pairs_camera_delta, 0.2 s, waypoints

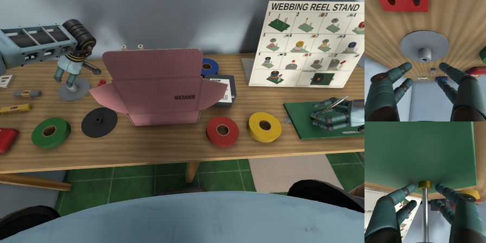R 505 -29 553, -60 -3 80, -58 71 -40, 37, tips 18 -26 131, 19 27 131, -19 26 131, -19 -26 131. L -455 -181 590, -66 33 67, -8 86 -50, 51, tips 19 34 131, 19 -33 131, -19 -34 131, -19 34 131. Base. Camera 1304, 0 -50 -87

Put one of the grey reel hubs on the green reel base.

R: position x=+1 y=+0 z=-2 rotation rx=-0.3 ry=+0.4 rz=-0.2 grip=+1 thumb thumb_x=+0 thumb_y=-1 thumb_z=+1 index index_x=+0 index_y=+0 index_z=+0 middle middle_x=+0 middle_y=+2 middle_z=+0 ring ring_x=+0 ring_y=-2 ring_z=+0 | L: position x=-2 y=+1 z=+2 grip=+1 thumb thumb_x=+0 thumb_y=+0 thumb_z=+0 index index_x=+0 index_y=+0 index_z=+0 middle middle_x=+0 middle_y=+0 middle_z=+0 ring ring_x=+0 ring_y=+0 ring_z=+0 | base forward=+0 left=+0 turn_left=+0.0
